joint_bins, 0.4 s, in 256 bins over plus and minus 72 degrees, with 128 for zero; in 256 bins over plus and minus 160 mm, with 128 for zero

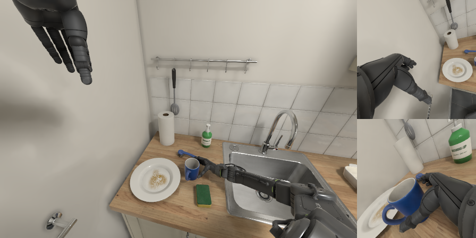R joints 3 62 -31 74 5 29 129, 510 -391 62, 41 86 -32, 90 -43 0, 81, tips 13 -23 96, 18 101 97, 3 102 98, -11 102 95, -24 99 77. L joints 165 6 -116 79 -49 81 -120, 410 -40 619, 0 0 -100, -100 0 0, 81, tips 13 10 103, 18 -89 104, 3 -90 105, -11 -90 102, -24 -88 86. Torso joints 878. Camera 130 -51 663, 74 -45 -50, -52 -85 0

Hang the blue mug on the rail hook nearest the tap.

130 126 127 128 127 126 128 255 128 128 128 128 128 128 128 128 128 128 128 128 128 128 128 128 128 128 128 128 128 128 255 128 128 128 128 128 128 128 128 128 128 128 128 128 128 128 128
